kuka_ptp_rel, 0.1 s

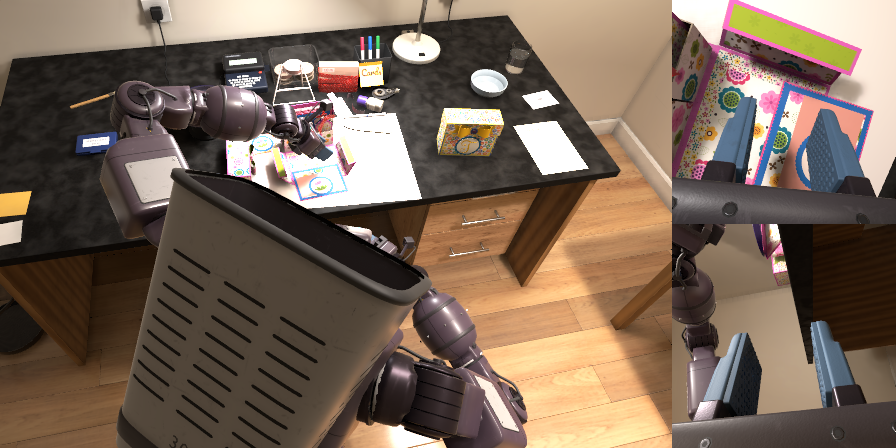R joints 69 39 -43 116 -97 19 48, 614 95 756, 16 99 0, 0 0 -100, 40. L joints -23 121 55 108 -91 28 16, 776 317 829, 53 -33 -78, -53 -85 1, 40. Torso joints 26. Camera -81 -234 1843, 52 30 -80, 54 -84 4

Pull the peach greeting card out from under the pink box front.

R: PTP_REL {A1 -0.19, A2 -0.07, A3 0.05, A4 0.08, A5 -0.62, A6 -0.14, A7 0.41}
L: PTP_REL {A1 -1.33, A2 0.97, A3 -0.68, A4 -1.55, A5 1.64, A6 -1.90, A7 -2.03}
L: GRIP(7.3)
